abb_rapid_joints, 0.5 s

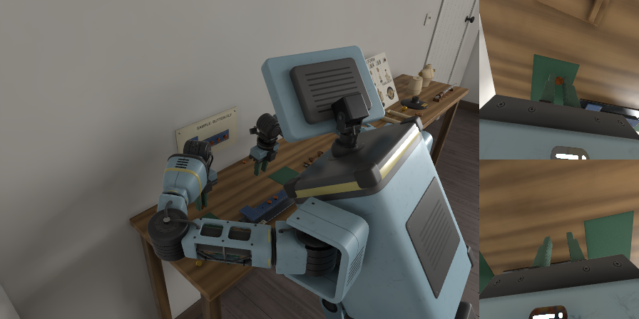R joints 121 33 -80 111 81 -97 82, 505 -122 872, 17 -2 -98, -9 -100 0, 30. L joints 121 36 -80 99 -91 99 -123, 532 172 874, 0 1 -100, -10 -99 -1, 15. Torso joints 307. Base. Camera -144 779 1623, 54 -65 -53, -77 -64 -1
T_ROB_R: MoveAbsJ [120.8,33.1,-80.5,111.0,80.7,-97.2,81.8], vmax, fine, tool0;
T_ROB_R: g_MoveTo 30.0;
T_ROB_L: MoveAbsJ [121.4,36.4,-80.1,99.2,-90.5,99.2,-123.4], vmax, fine, tool0;
T_ROB_L: g_MoveTo 15.4;
Set_torso [306.8];
Set_base [0.0,0.0,0.0];

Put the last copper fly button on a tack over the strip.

T_ROB_R: MoveAbsJ [120.0,36.8,-82.4,96.9,69.2,-87.2,64.7], vmax, fine, tool0;
T_ROB_L: MoveAbsJ [121.9,27.8,-81.0,111.2,-88.1,98.5,-102.5], vmax, fine, tool0;
T_ROB_L: g_MoveTo 0.0;
